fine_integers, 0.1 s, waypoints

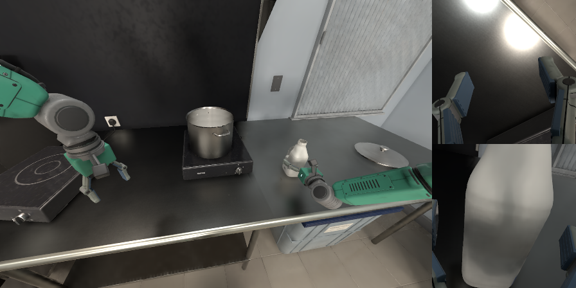R 615 -483 4, 99 -13 -9, -13 -99 0, 116. L 429 248 154, 0 0 -100, -80 60 0, 71. Base. Camera 131 -13 486, 81 -10 -58, -12 -99 0
61515,-48307,373,22492,-1485,20528,11567,42925,24823,15380,-14083,28077,19,7149,0,0,0

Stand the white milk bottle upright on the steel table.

54433,-47428,2121,22432,-1303,20486,11563,42882,24804,15401,-14135,28157,-75,7152,4,-5,2
